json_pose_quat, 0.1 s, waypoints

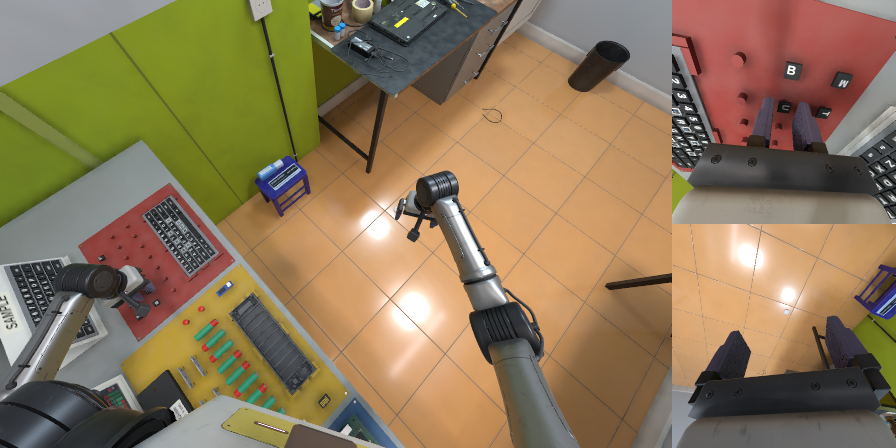R 565 -139 59, 0 0 -100, 0 100 0, 94. L 161 559 32, 0 0 -100, -86 51 0, 26. Camera 214 14 772, 35 9 -93, 26 -97 0
{"right": {"position": [0.565, -0.139, 0.059], "rotation": [0.000, 0.000, 1.000, 0.000], "gripper": 0.094}, "left": {"position": [0.161, 0.559, 0.032], "rotation": [0.000, -0.493, 0.870, -0.002], "gripper": 0.026}}

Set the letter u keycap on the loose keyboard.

{"right": {"rotation": [0.000, 0.004, 1.000, 0.000]}, "left": {"position": [0.161, 0.559, 0.024], "rotation": [0.000, -0.492, 0.871, -0.002]}}
